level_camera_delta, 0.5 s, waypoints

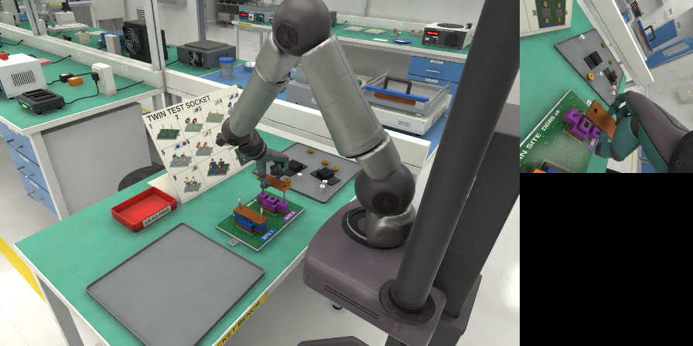R 52 576 864, 23 96 -18, 62 0 78, 19, tips 17 23 107, 17 70 107, 6 45 63, -10 43 56, -22 42 51. Base. Camera 680, 1 53 85, 100 -1 0

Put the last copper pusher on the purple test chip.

R500507501500497501485t501515494i503486494m500500500r500499501l501499500 B500500500
